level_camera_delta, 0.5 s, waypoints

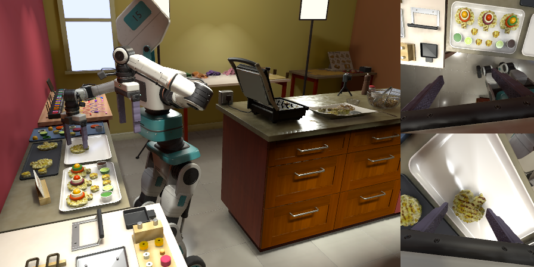R -643 606 1502, 0 100 0, 91 0 -41, 102. L -269 371 1122, 0 100 0, -57 0 82, 128. Base. Camera 648, 0 34 94, 100 0 0

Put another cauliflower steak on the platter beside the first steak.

R447480512500439500507 L500500500 B500500500
